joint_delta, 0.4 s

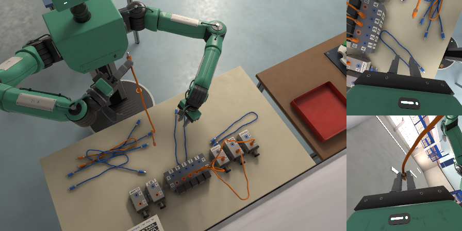R joints 129 26 -110 78 41 62 26, 552 45 705, -34 93 16, -43 0 -90, 13. L joints 82 52 -82 100 -82 74 -35, 612 223 182, 6 -37 -93, -99 -16 0, 28. Torso joints 654. Base. Camera 1057 -62 1389, -37 19 -91, 47 88 -1

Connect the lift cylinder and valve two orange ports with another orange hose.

R441552465570459534409487 L501500501500500501501500 T499 B500500500
